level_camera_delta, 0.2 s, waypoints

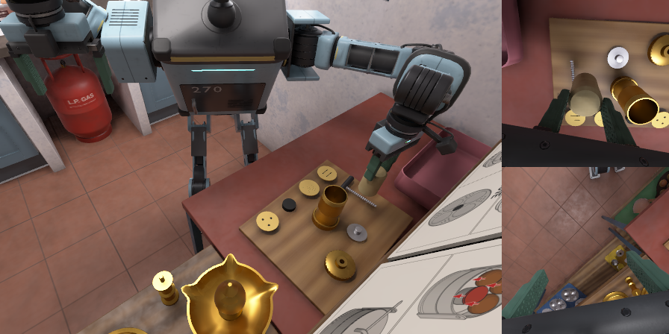R -313 304 469, 0 100 0, 99 0 11, 110. L 312 472 436, -1 100 -1, -85 -1 -53, 45. Base. Camera 628, 3 74 68, 100 -5 0

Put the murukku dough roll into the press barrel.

R500500500 L460470503501479501495 B500500500
